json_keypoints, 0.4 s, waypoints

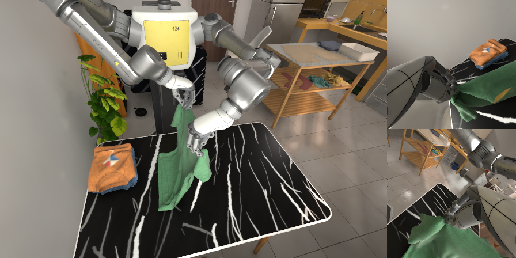R 495 11 1037, 0 9 -100, -10 99 9, 0, tips 18 47 134, 27 55 136, 6 47 132, -11 52 132. L 730 10 1036, 1 -8 -100, -12 99 -8, 0, tips 19 -49 132, 26 -61 136, 8 -56 135, -11 -52 132. Base. Camera 1094 -113 1461, -71 20 -67, 23 97 4
{"right": {"points": [495.2, -0.2, 1156.7, 496.2, 0.6, 1036.3, 494.3, 20.5, 1038.0], "thumb": [17.9, 46.7, 134.0], "index": [26.9, 54.8, 136.0], "middle": [6.0, 46.9, 131.6], "ring": [-11.5, 51.8, 131.6]}, "left": {"points": [728.5, 19.6, 1156.1, 728.7, 19.6, 1035.6, 731.2, -0.2, 1037.3], "thumb": [18.5, -49.0, 131.6], "index": [26.0, -61.2, 136.0], "middle": [8.4, -56.2, 135.0], "ring": [-11.0, -52.1, 131.5]}, "base": [0.0, 0.0, 0.000]}

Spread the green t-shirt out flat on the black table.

{"right": {"points": [496.0, -30.8, 1199.8, 495.9, -30.4, 1079.3, 494.0, -10.5, 1081.1], "thumb": [24.4, 89.8, 107.6], "index": [17.0, 26.6, 120.9], "middle": [5.2, 41.5, 127.7], "ring": [-11.5, 52.2, 131.4]}, "left": {"points": [728.1, -11.4, 1199.0, 728.3, -11.4, 1078.6, 730.8, -31.1, 1080.2], "thumb": [23.5, -84.0, 109.6], "index": [20.5, -34.0, 122.4], "middle": [5.8, -43.7, 128.2], "ring": [-11.0, -52.0, 131.5]}}
